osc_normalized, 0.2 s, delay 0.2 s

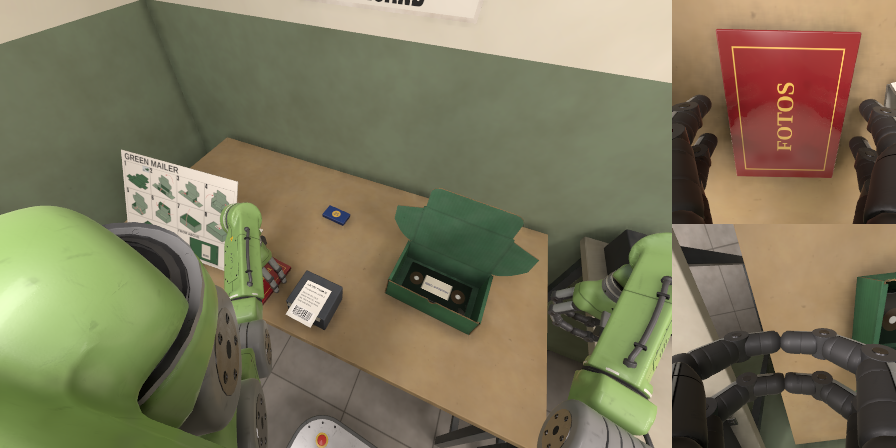R 560 -269 194, 0 0 -100, 8 100 0, 0, tips 18 -9 128, 18 5 128, -18 7 128, -18 -7 128. L 377 466 34, -1 0 -100, -1 100 0, 122, tips 18 70 148, 18 -68 149, -18 -69 149, -18 69 149. Base. Camera 100 40 819, 55 33 -77, 51 -86 0

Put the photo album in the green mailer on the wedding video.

[0.000, 0.000, 0.000, 0.000, 0.000, 0.000, 1.00, 0.000, 0.091, -0.064, 0.000, -0.123, -0.096, 0.000, -0.129, -0.096, 0.000, 0.130, -0.096, 0.001, -0.001, -0.019, 0.000, 0.000, 0.000, -1.00, 0.000, 0.000, 0.000, 0.000, 0.000, 0.000, 0.000, 0.000, 0.000, 0.000, 0.000, 0.000, 0.000, 0.000, 0.000]
